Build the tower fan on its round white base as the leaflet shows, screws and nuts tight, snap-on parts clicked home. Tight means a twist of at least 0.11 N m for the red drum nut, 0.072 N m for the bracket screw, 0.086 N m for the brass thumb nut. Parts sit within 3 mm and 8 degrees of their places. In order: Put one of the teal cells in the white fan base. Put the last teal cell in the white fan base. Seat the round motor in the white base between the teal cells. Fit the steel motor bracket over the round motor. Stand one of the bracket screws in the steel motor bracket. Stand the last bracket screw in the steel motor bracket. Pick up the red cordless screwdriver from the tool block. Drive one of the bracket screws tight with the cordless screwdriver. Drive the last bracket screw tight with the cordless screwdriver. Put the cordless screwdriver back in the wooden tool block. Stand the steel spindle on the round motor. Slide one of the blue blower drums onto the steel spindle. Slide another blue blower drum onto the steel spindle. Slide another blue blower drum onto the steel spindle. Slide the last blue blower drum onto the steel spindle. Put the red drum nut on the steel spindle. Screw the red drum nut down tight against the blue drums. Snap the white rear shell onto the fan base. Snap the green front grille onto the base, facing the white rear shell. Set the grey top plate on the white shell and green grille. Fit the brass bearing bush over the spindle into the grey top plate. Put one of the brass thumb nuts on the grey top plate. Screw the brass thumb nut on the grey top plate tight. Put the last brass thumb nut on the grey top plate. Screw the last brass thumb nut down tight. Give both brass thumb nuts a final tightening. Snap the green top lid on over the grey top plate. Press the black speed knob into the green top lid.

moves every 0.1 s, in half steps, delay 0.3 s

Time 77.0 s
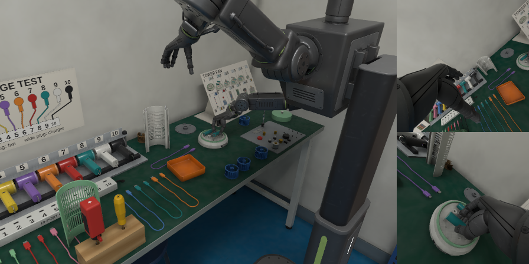C529 R534682576489598486418499558012t513526604i520550606m505550605r491536547l482535543e627622546 L492577490500600500569500428081t513510603i518411604m503410605r489410602l476412586e507512400

hold
Ri495475487m499478487
hold
hold
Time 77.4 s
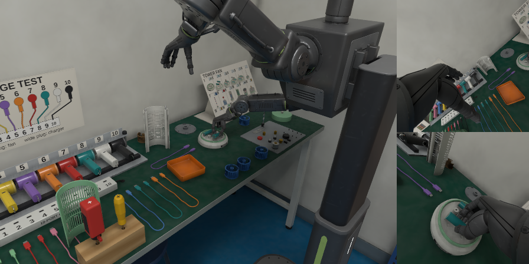C529 R534684576489598486418499558012t513526604i520550606m505550605r491536547l482535543e626622545 L492577490500600500569500428081t513510603i518411604m503410605r489410602l476412586e507512400

R502502500
R502506500
R502508500
R502512500
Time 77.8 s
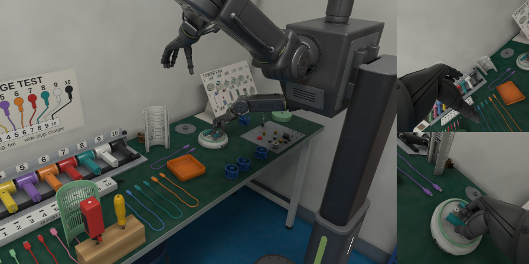C529 R534685576489598486418499558011t513526604i520550606m506550605r491536547l482535543e626622545 L492577490500600500569500428081t513510603i518411604m503410605r489410602l476412586e507512400

R502516500
R502518500
R500520498t506542475i496478489m498481488
R500522498
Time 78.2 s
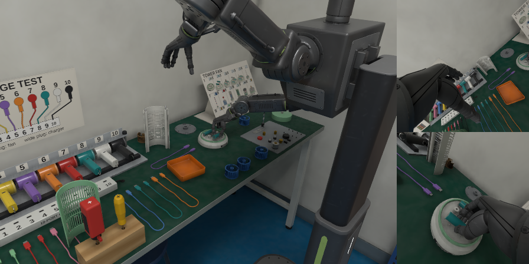C529 R534685576489598486418499558011t513525604i520549605m505549605r491536547l482535543e626622545 L493577490500600500569500428081t513510603i518411604m503410605r489410602l476412586e507512400

R500524498
hold
hold
Rt505526483i497483491m499490496
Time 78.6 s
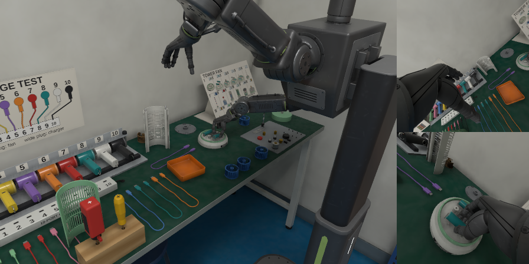C529 R534686576488598486418499558011t513524604i519549605m506548604r491536547l482535543e625622545 L493576490500600500569500428081t513510603i518411604m503410605r489410602l476412586e507512401

hold
Rm499490495
Rt503520487i496486493m499493496
R502500496t501506497i498495498m500501500
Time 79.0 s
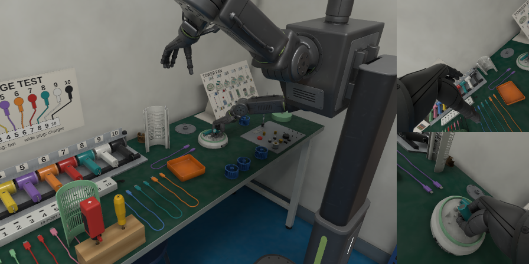C529 R533688577489598486418499558000t513541599i519542603m505537599r491536547l482535543e624622545 L492577490500600500569500428081t513510603i518411604m503410605r489410602l476412586e507512401

R502498496500500498500t500498500i500501500m500504501
R502496496505504495500t500497500i499502500m500505502
R502496496509508491500t500497500i500502500m500505502
R502494496513512489500t500497501i500501500m500505502
